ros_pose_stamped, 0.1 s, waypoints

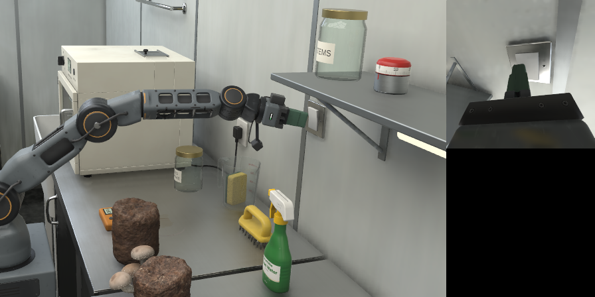R 802 -170 1244, 92 -35 -18, 36 93 0, 0. Camera 62 -1427 1596, 37 88 -29, 93 -37 5
pose: {position: {x: 0.8020, y: -0.1702, z: 1.2440}, orientation: {x: 0.141, y: 0.755, z: -0.117, w: 0.630}}
gripper: {position: 0.0000}

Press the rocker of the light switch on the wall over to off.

pose: {position: {x: 0.8088, y: -0.1716, z: 1.2457}, orientation: {x: 0.130, y: 0.750, z: -0.113, w: 0.639}}
gripper: {position: 0.0014}
